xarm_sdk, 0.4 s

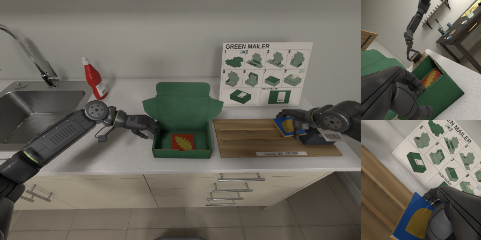R 517 -421 982, 5 0 -100, 100 8 5, 81, tips -4 -14 99, 18 86 102, 2 87 103, -12 88 101, -24 99 77. L 475 114 978, 6 -38 -92, 0 92 -38, 28, tips 12 -19 105, 17 -60 106, 3 -60 105, -10 -60 102, -23 -62 92. Base. Head 0 48. Camera 131 -1 1448, 67 0 -74, 0 -100 0
right.set_servo_cartesian([516.5, -421.1, 981.7, 177.2, 0.0, 94.6])
right.set_gripper_position(850)
right.move_thumb(-4.4, -14.4, 98.6)
right.move_index(18.3, 86.4, 102.4)
right.move_middle(2.4, 87.2, 102.5)
right.move_ring(-12.1, 87.6, 100.7)
right.move_little(-24.2, 98.8, 76.8)
left.set_servo_cartesian([475.1, 114.2, 977.7, -157.5, 3.3, -178.7])
left.set_gripper_position(297)
left.move_thumb(12.4, -18.9, 104.7)
left.move_index(17.2, -59.7, 105.8)
left.move_middle(3.3, -59.7, 105.3)
left.move_ring(-10.2, -60.5, 102.1)
left.move_little(-23.0, -61.7, 91.8)
base.move(0.0, 0.0, 0.0)
head.move(0.0, 47.7)

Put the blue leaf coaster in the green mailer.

right.set_servo_cartesian([478.8, -315.0, 1001.7, 177.2, 0.0, 107.6])
right.set_gripper_position(778)
right.move_thumb(-4.1, 0.1, 103.3)
right.move_index(17.7, 79.6, 103.8)
right.move_middle(2.2, 81.5, 103.0)
right.move_ring(-11.8, 81.7, 101.8)
right.move_little(-24.0, 98.8, 76.9)
left.set_servo_cartesian([475.1, 114.2, 973.1, -157.9, 3.0, -178.7])
left.set_gripper_position(289)
left.move_index(17.1, -58.7, 105.8)
left.move_middle(3.5, -58.7, 105.3)
left.move_ring(-10.2, -60.4, 102.1)
left.move_little(-23.0, -62.3, 91.8)
base.move(0.0, -0.1, 0.0)
